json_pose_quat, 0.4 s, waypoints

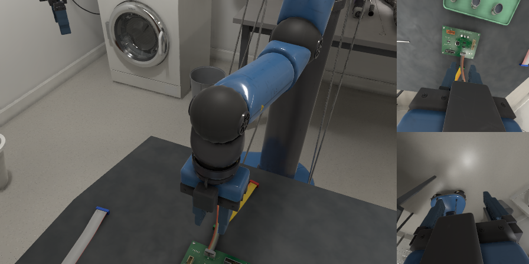R 576 -331 988, 0 0 -100, 0 -100 0, 94. L 481 468 918, 1 1 -100, 63 -77 0, 32. Base. Camera 662 767 1404, -35 -68 -64, -89 45 1
{"right": {"position": [0.576, -0.331, 0.988], "rotation": [0.000, 1.000, 0.000, 0.000], "gripper": 0.094}, "left": {"position": [0.481, 0.468, 0.918], "rotation": [0.002, -0.942, -0.336, -0.007], "gripper": 0.032}, "base": [0.000, 0.000, 0.000]}

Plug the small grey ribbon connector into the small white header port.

{"left": {"position": [0.481, 0.468, 0.920], "rotation": [0.002, -0.942, -0.336, -0.006]}}
